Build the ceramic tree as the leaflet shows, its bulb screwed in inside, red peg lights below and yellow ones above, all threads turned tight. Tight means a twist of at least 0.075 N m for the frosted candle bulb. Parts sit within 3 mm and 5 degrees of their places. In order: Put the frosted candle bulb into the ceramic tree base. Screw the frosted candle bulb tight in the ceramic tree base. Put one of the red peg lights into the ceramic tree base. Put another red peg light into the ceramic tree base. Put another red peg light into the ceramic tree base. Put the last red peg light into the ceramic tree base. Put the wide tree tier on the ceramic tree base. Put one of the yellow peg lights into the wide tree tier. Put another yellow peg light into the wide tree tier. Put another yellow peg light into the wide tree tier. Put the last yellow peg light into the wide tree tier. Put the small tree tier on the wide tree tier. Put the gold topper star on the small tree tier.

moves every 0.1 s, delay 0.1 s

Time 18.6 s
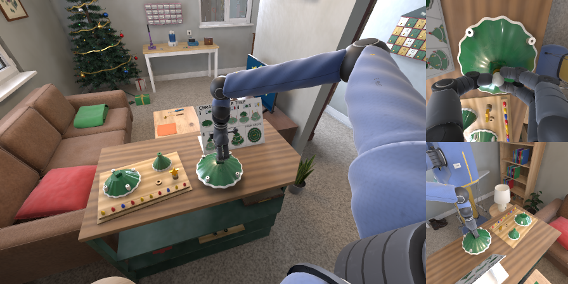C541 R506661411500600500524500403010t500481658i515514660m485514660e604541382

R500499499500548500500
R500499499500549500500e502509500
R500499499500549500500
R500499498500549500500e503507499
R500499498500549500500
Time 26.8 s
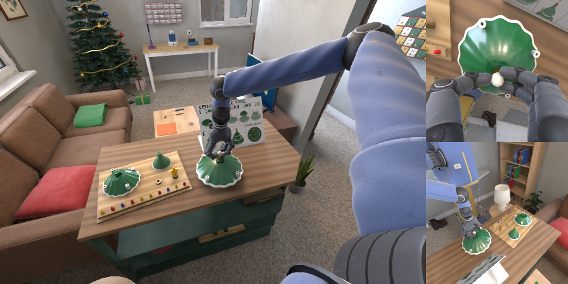C541 R506661410500600500589500546011t500480658i515513660m485514660e601532381

R498499500500549499500
R499499500501549500500e505510500
R499499500501549500500
R499499500500549500500
R499499500500549500500e504510500
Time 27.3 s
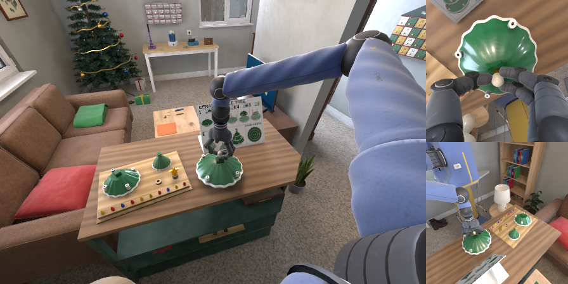C541 R505661410500600500590500457010t500481658i515513660m485514660e602536382

R499499500500549499500
R499499500500549499500
R500499500500549500500e502510500
R500498500501549500500
R500499499501549499500
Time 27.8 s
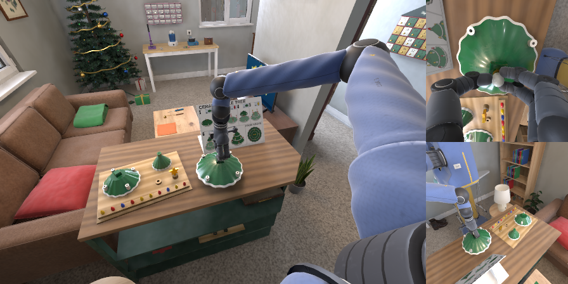C541 R506661411500600500520500402010t500481658i515513660m485514660e604541382

R500499499500549500500e501509500
R500499499500549500500
R500499499500548500500
R500499499500547500500e503507499
R500499499500547499500
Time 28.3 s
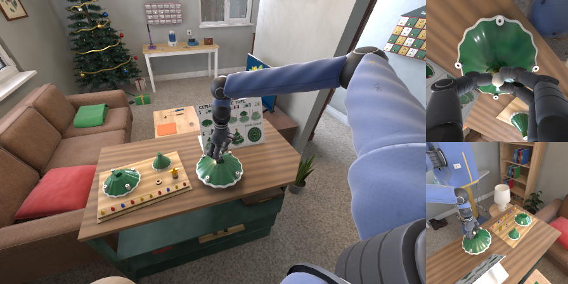C541 R506661411499600500435500424010t500481658i515513660m485514660e606546381

R500498499500547499500
R500499499500548500500e501508500
R500499499500547500500
R500499499500547500500
R500499499500547499500e501507500
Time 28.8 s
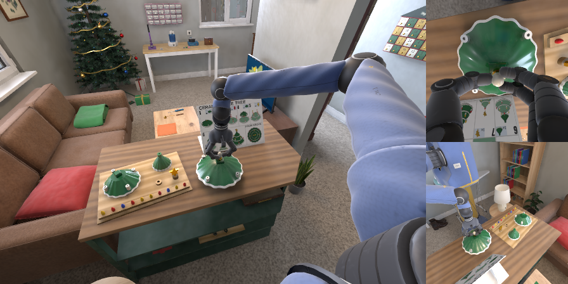C541 R506662410500600500400500502010t500481658i515513660m485514660e606549381

R499499498500548499500
R499499498500547499500
R499499499500547500500e503506499
R499499499501547500500
R499498498501547500500
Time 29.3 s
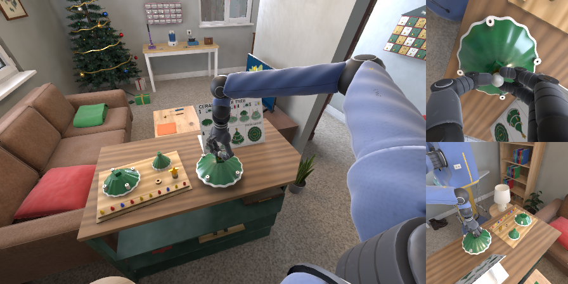C541 R506660410500600500439500579010t500480658i515513660m485513659e607550381

R499499498500547500500e500505500
R499499498500535500500
R499499498500515500500
hold
hold
